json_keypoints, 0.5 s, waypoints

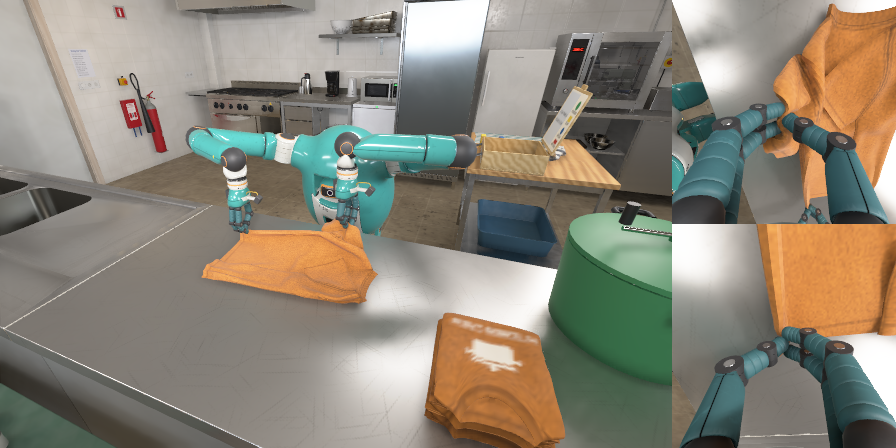R 460 -203 50, 2 0 -100, 100 1 2, 0, tips 0 -4 143, 12 6 145, -12 6 145. L 421 140 110, 3 0 -100, 99 -16 3, 0, tips 0 6 143, 12 -7 145, -12 -8 145. Base. Camera 1237 402 576, -83 -30 -48, -34 94 -1
{"right": {"points": [457.0, -203.8, 169.9, 449.7, -203.5, 49.7, 469.7, -203.3, 50.2], "thumb": [0.0, -3.6, 142.7], "index": [11.5, 5.7, 145.0], "middle": [-11.5, 6.1, 145.1]}, "left": {"points": [417.6, 139.6, 229.9, 430.8, 138.5, 110.2, 411.0, 141.6, 109.7], "thumb": [0.0, 6.0, 142.7], "index": [11.5, -7.0, 144.7], "middle": [-11.5, -8.0, 144.5]}, "base": [0.0, 0.0, 0.000]}

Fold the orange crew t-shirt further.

{"right": {"points": [467.9, -204.1, 177.9, 460.4, -203.9, 57.8, 480.4, -203.7, 58.2], "thumb": [0.0, 12.4, 133.4], "index": [11.5, -7.7, 138.7], "middle": [-11.5, -8.6, 137.9]}, "left": {"points": [447.5, 140.9, 250.0, 458.0, 140.3, 130.0, 438.1, 142.2, 129.9], "thumb": [0.0, -9.9, 133.7], "index": [11.5, 6.1, 138.6], "middle": [-11.5, 5.0, 138.5]}, "base": [0.1, 0.2, 0.000]}
